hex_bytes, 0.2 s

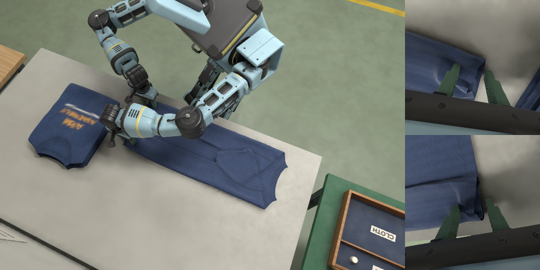R -245 1156 685, 8 100 -4, -90 9 42, 45. L -327 1159 503, 7 100 -3, -91 7 41, 45. Base. Camera 1980, 0 91 41, 100 0 0

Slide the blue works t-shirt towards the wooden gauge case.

80080482880080080096580A7FF836800800800986800800800
